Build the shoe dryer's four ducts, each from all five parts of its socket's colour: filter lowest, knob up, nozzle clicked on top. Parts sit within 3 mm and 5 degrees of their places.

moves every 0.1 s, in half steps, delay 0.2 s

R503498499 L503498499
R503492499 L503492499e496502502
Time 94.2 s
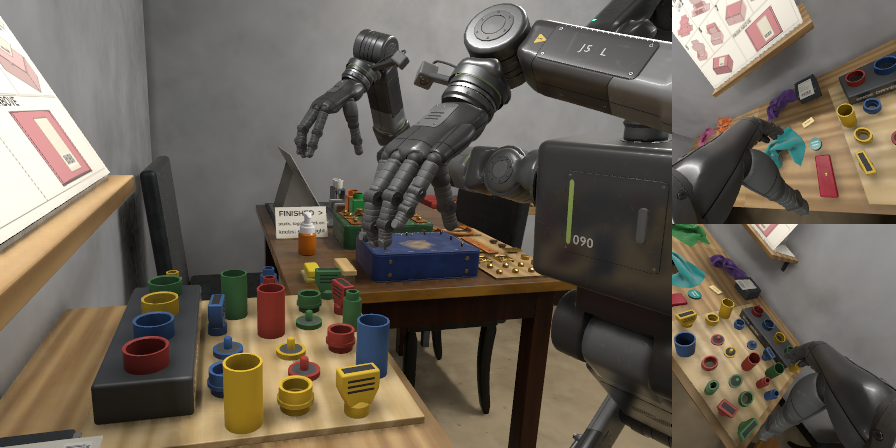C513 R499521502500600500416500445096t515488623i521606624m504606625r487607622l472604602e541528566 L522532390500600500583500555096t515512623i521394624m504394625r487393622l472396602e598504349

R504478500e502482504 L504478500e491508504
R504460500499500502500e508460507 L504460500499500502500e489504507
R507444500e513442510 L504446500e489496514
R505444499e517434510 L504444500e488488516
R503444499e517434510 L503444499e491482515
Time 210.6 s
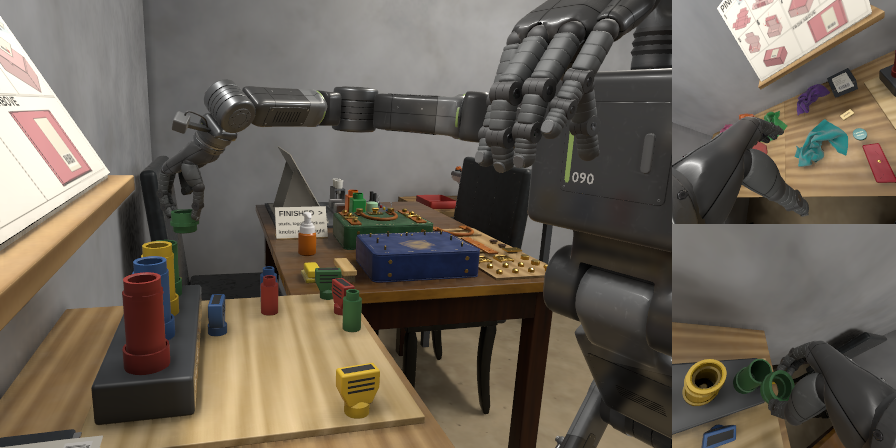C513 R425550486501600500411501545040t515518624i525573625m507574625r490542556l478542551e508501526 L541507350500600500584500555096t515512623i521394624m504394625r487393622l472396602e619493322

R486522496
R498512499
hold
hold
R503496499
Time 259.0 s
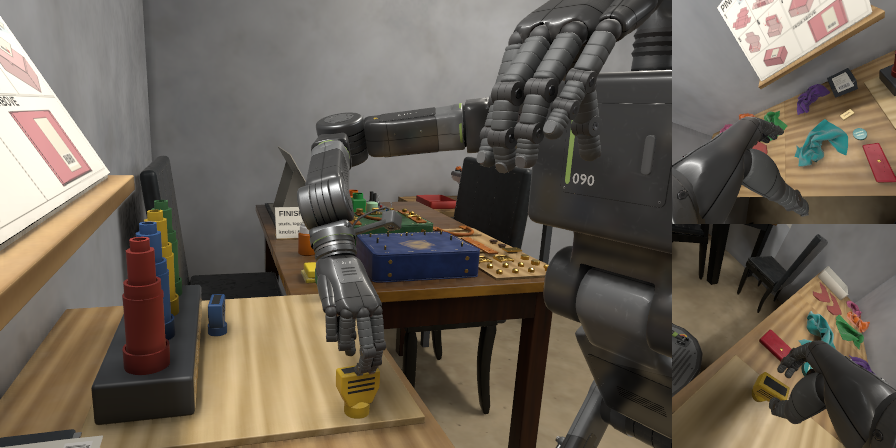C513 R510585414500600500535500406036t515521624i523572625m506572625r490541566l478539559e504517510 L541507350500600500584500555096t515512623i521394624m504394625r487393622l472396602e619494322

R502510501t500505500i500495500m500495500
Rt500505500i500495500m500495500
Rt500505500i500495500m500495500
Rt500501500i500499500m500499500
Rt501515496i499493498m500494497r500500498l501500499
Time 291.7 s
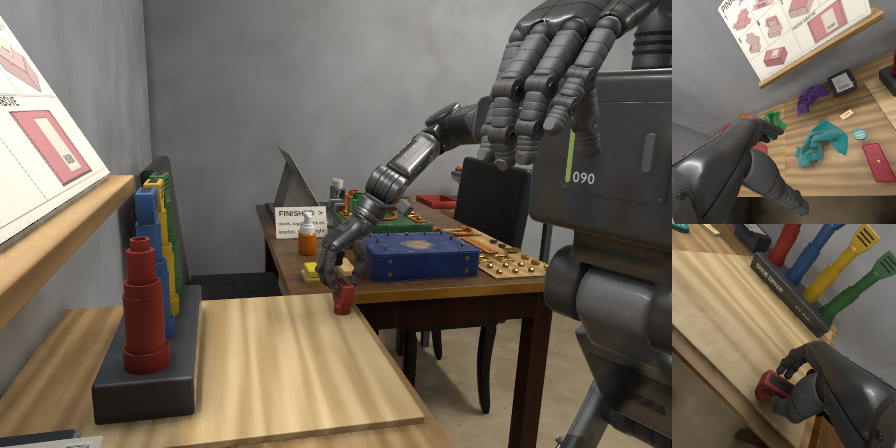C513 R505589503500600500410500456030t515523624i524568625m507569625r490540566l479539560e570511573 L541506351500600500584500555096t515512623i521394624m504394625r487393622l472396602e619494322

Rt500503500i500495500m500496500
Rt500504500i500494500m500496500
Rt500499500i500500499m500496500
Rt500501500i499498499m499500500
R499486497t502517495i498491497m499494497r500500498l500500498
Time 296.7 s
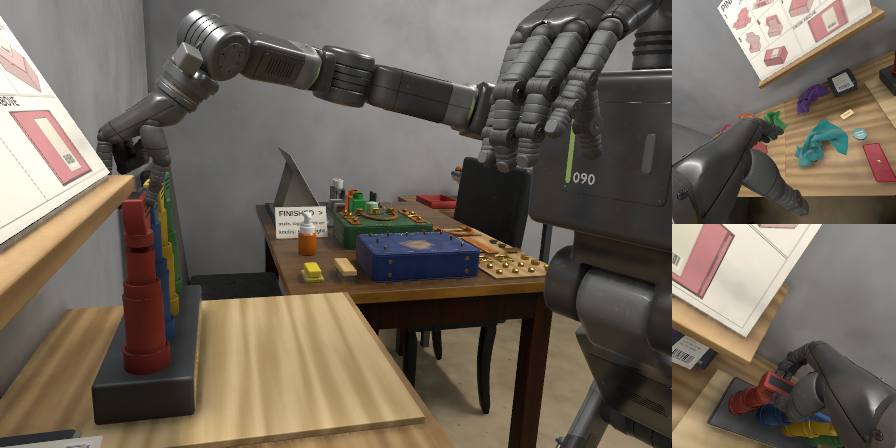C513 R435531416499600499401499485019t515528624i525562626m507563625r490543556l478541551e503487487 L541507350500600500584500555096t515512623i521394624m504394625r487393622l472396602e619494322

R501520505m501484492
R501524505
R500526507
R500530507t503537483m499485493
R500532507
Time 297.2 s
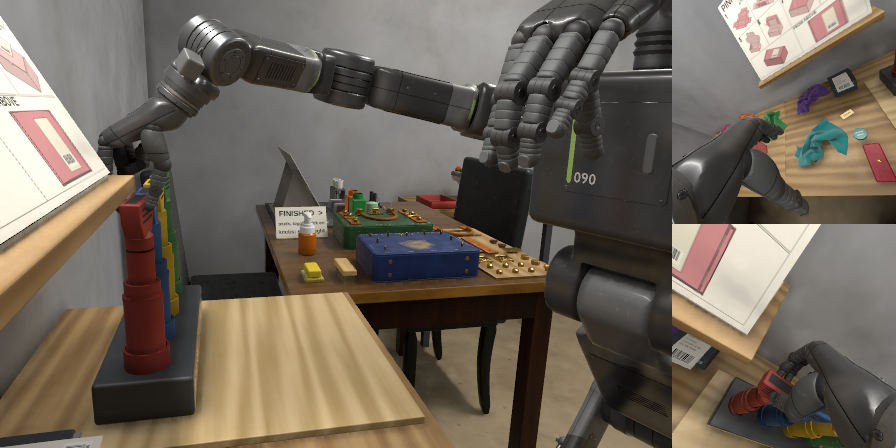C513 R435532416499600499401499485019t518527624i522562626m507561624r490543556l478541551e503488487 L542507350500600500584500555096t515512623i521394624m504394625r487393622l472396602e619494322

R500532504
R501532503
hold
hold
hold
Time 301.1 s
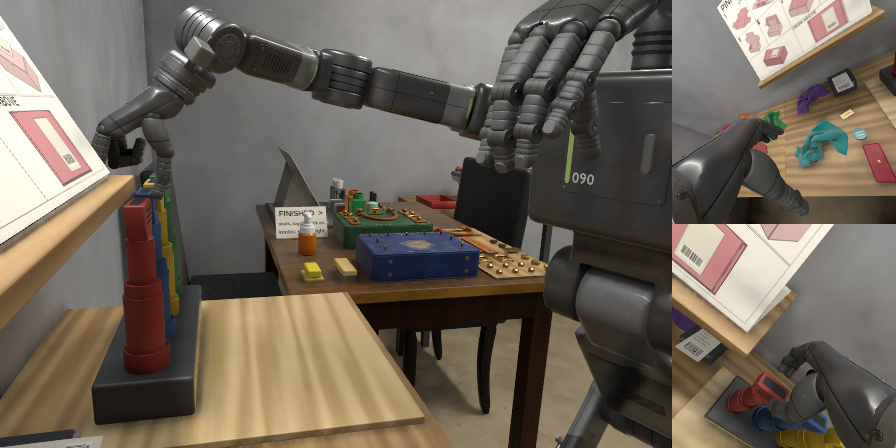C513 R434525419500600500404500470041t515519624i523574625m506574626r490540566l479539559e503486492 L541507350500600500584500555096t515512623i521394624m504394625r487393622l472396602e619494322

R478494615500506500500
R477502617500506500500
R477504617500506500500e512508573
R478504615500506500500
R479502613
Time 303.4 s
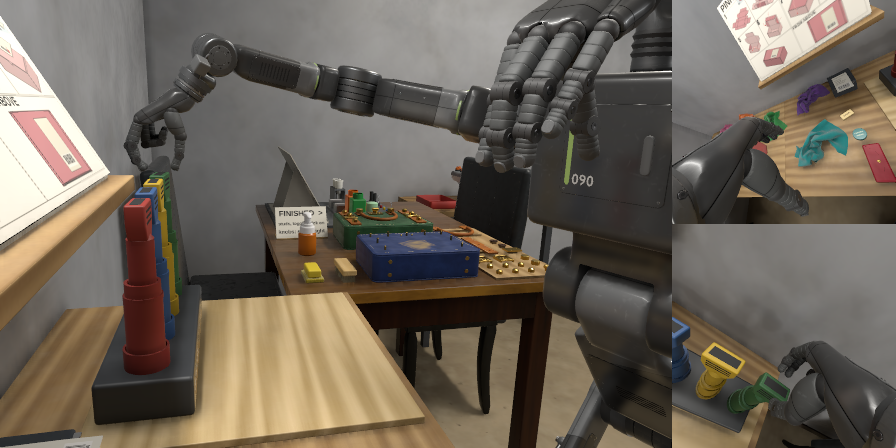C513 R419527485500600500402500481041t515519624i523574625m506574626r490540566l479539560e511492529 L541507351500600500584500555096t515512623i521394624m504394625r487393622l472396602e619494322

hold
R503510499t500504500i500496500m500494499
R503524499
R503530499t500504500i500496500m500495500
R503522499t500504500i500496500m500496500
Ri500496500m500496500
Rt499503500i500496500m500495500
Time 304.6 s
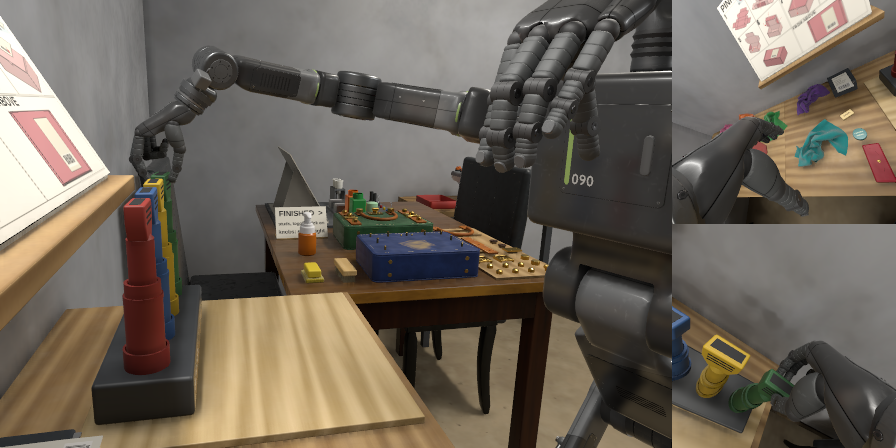C513 R419533485500600500402500481024t515526624i523565625m506564625r490540566l479539560e511494530 L541507350500600500584500555096t515512623i521394624m504394625r487393622l472396602e619494322

Rt502523493i499491497m499489496r500500497l501500497
Rt503529490i498487496m499486494
Rt502526490i498487495r500500497l501500497
Rt502527490i498485495m499485493r500500497l501500497
hold
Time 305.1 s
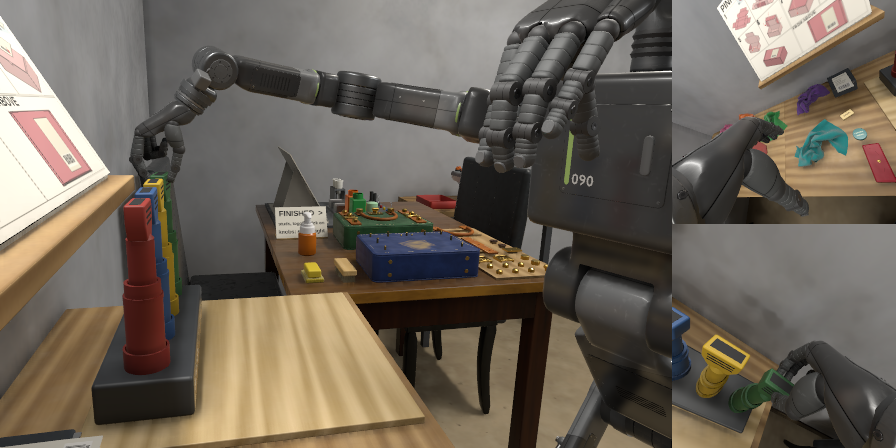C513 R419533485500600500402500481020t515528624i524564625m506563625r490540563l479539557e511494530 L541507351500600500584500555096t515512623i521394624m504394625r487393622l472396602e619494322

Rr500500497l500500498
R503496499500494500500m500485494r500500497l500500498
R503496499500484500500
R503496499500482500500r500501498l500501498
R503496499500488500500
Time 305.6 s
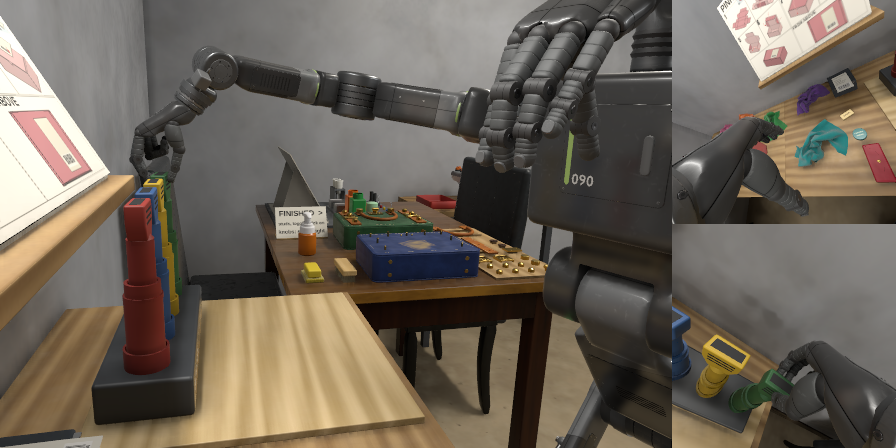C513 R419533485500600500402500478020t515528624i524564625m506563625r490540559l479539553e511494530 L541507350500600500584500555096t515512623i521394624m504394625r487393622l472396602e619494322

hold
Rr499501499l500501499
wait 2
Rt501514496i499493498m500492497
Rt500501500i500499500m500499500r501500500l500499500
Rt500499500i500501500m500501500
Rt500499500i500502500m500502500
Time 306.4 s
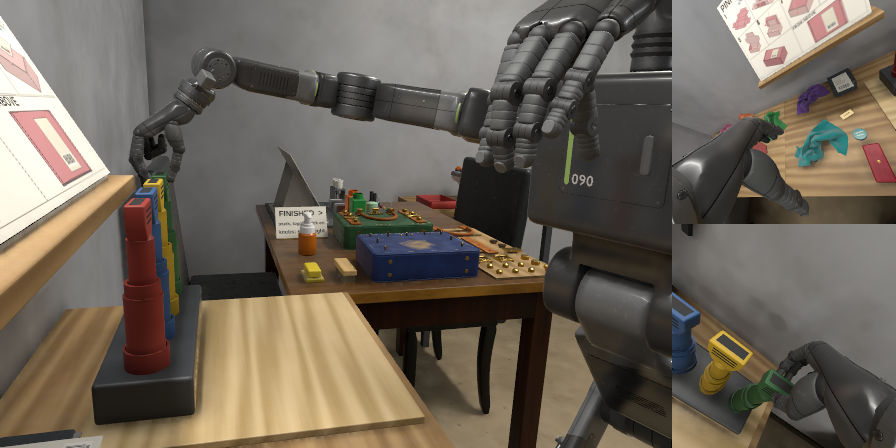C513 R419533485500600500404500471022t515527624i524564625m507563626r490541557l478541551e511495530 L541507350500600500583500555096t515512623i521394624m504394625r487393622l472396602e619494322

Rt500499500i500502500m500502500
Rt500498500i500503500m500503500
Rt500493500i500508500m500509500r499499504l500500503
Rt500488500i500513500m500514500
Rt500484500i500517500m500517500l501499506
Rt500483500i500518500m500518500r500500505
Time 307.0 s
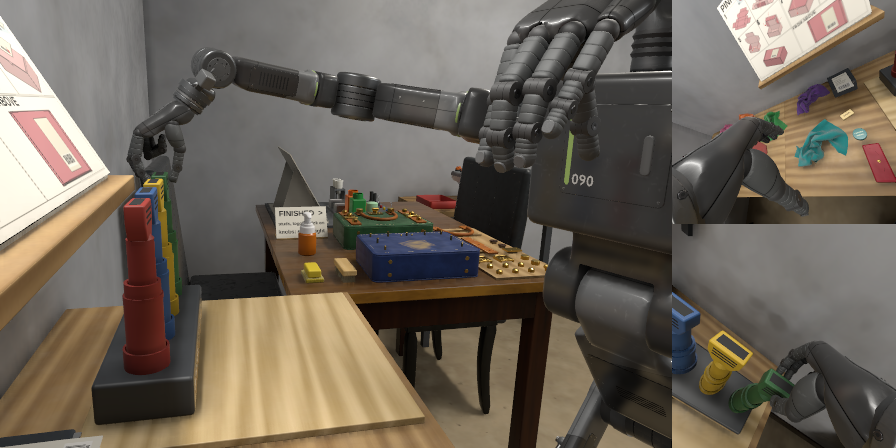C513 R419533485500600500404500471038t515520625i524573625m507573626r490540560l478540554e511495530 L541507351500600500584500555096t515512623i521394624m504394625r487393622l472396602e619494322

Rt500482500i500518500m500518500l500500503
Rt500482500i500518500m500518500r500501503l500500502
Rt500484498m500516499r500500502l500500502
Ri500509498
hold
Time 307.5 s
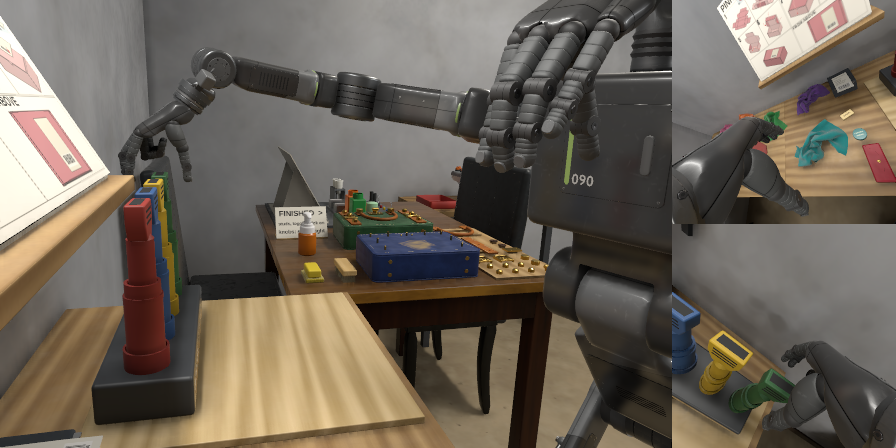C513 R419533485500600500404500471094t515492624i524602626m507601626r490541565l478539559e511495530 L541507351500600500584500555096t515512623i521394624m504394625r487393622l472396602e619494322

hold
hold
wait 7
R506484501
R511462502
R529442506
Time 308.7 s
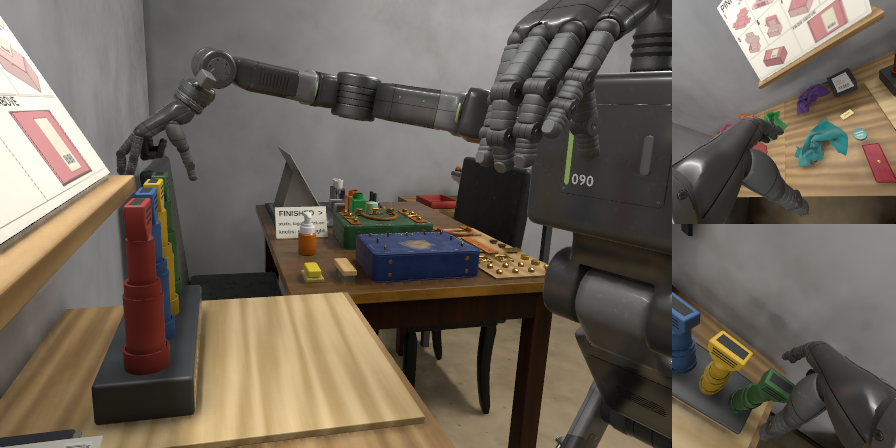C513 R419532485500600500404500471096t515488623i524602626m507606625r490540566l478539559e511494530 L541507350500600500584500555096t515512623i521394624m504394625r487393622l472396602e619494322

R558436512
R586448519
R603466522
R611480525e555516575
R612488523e557518569
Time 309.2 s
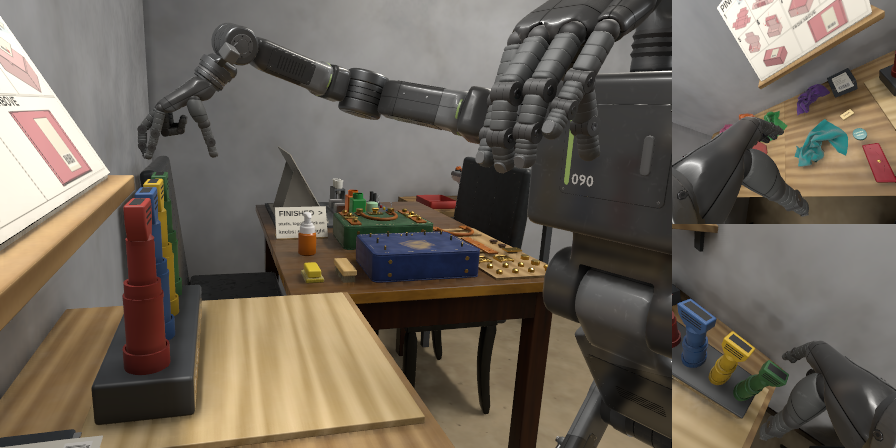C513 R434520489500600500404500472096t515488623i524602626m507606625r490540566l478539560e518494541 L541507350500600500584500555096t515512623i521394624m504394625r487393622l472396602e619494322

R598492519
R581504516
R553506509
R528504503
hold
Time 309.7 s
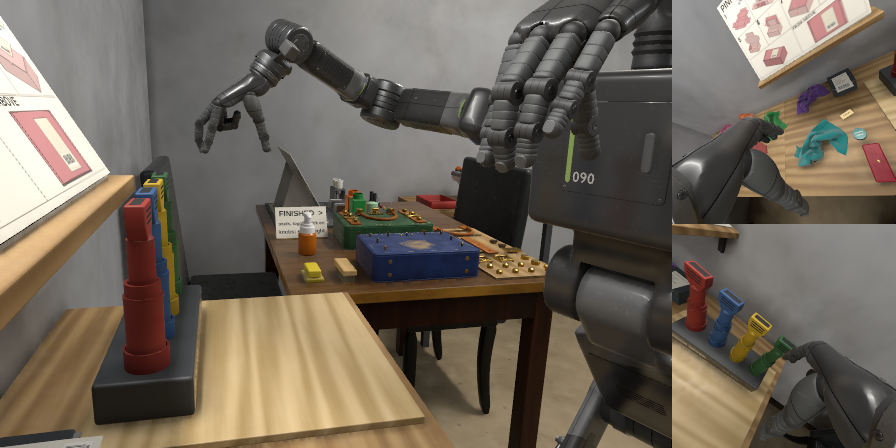C513 R455520494500600500404500472096t515488623i524602626m507606625r490540566l478539560e529499555 L541507351500600500584500555096t515512623i521394624m504394625r487393622l472396602e619494322

hold
hold
hold
hold
hold
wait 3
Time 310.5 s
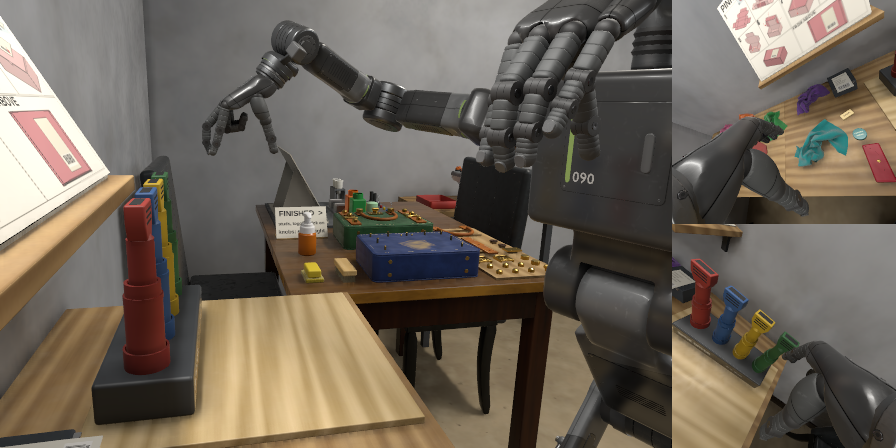C513 R456520494500600500404500471096t515488623i524602626m507606625r490540566l478539560e530499555 L541507351500600500584500555096t515512623i521394624m504394625r487393622l472396602e619494322

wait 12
Ri500504499
hold
hold
hold
hold
hold
hold
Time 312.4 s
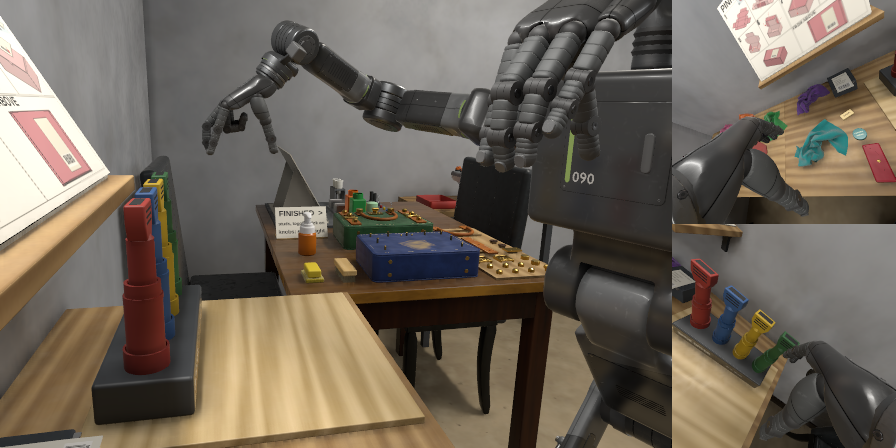C513 R456520494500600500404500471096t515488623i524606624m507606625r490540566l478539560e530499555 L541507351500600500584500555096t515512623i521394624m504394625r487393622l472396602e619494322

hold
hold
hold
hold
hold
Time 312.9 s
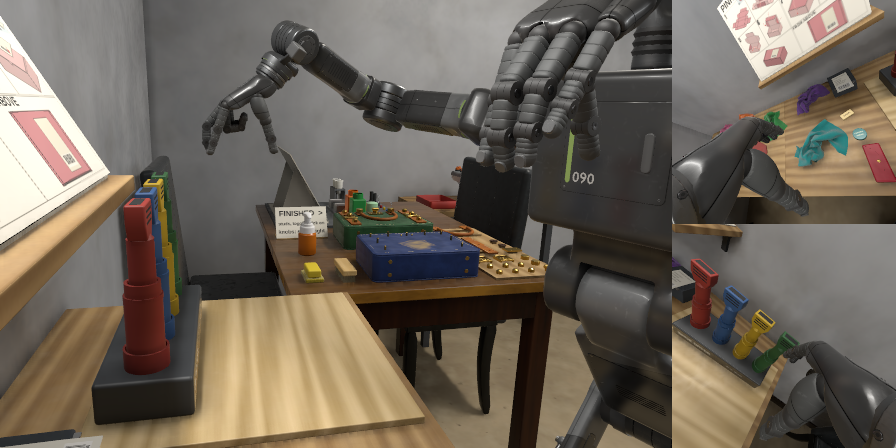C513 R456520494500600500404500471096t515488623i524606624m507606625r490540566l478539560e530499555 L541507351500600500584500555096t515512623i521394624m504394625r487393622l472396602e619494322

done
